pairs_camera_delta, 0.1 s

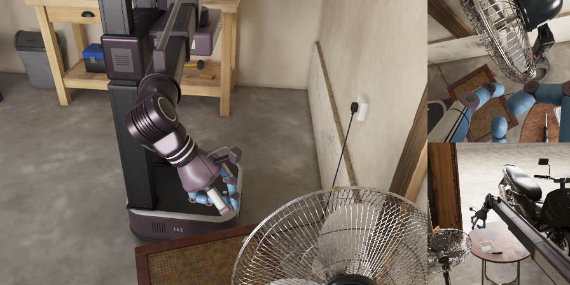R 37 126 755, 59 67 45, -60 73 -32, 9, tips 0 0 147, 16 10 108, -16 10 108. Camera 1531, 0 -82 -57

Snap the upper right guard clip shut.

position x=+1 y=+23 z=+16 grip=+1 thumb thumb_x=+0 thumb_y=+0 thumb_z=+0 index index_x=+1 index_y=+0 index_z=+0 middle middle_x=+0 middle_y=+0 middle_z=+0
